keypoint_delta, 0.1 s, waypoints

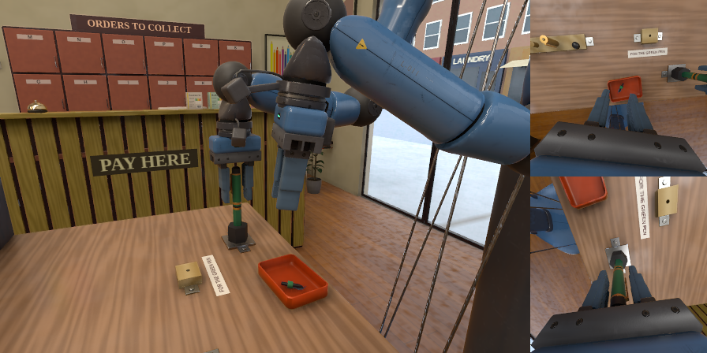R -60 201 597, 0 100 0, -93 0 -36, 37. L 27 137 403, -15 99 2, -12 -4 99, 33. Base. Camera 309, 0 26 97, 100 1 0

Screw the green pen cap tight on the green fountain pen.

R500499500474500528524500470 L500500500502500500500500500 B500500500
